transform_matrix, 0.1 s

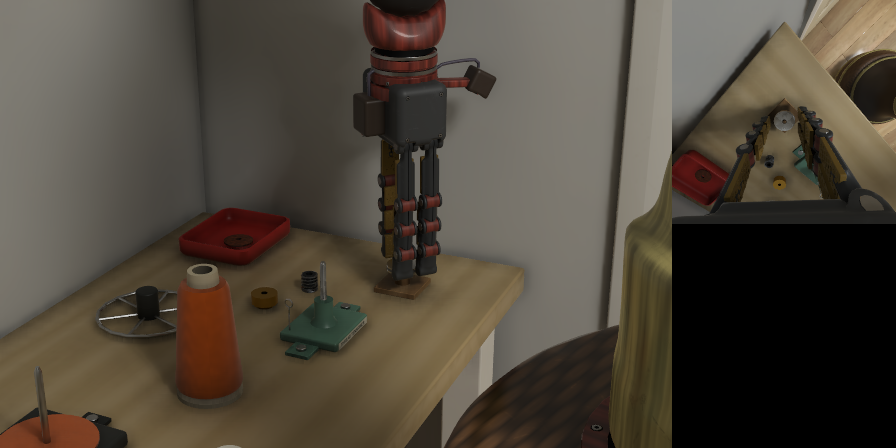R 530 -391 45, 0 -1 -100, -87 49 -1, 42. Base. Camera -81 457 496, 59 -71 -38, -77 -63 -1
matrix: -0.490 -0.872 0.002 0.530 -0.872 0.490 -0.007 -0.391 0.005 -0.005 -1.000 0.045; gripper: 0.042
base: 0.000 0.000 0.000

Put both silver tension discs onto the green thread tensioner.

matrix: -0.490 -0.872 0.004 0.530 -0.872 0.490 -0.008 -0.390 0.005 -0.007 -1.000 0.040
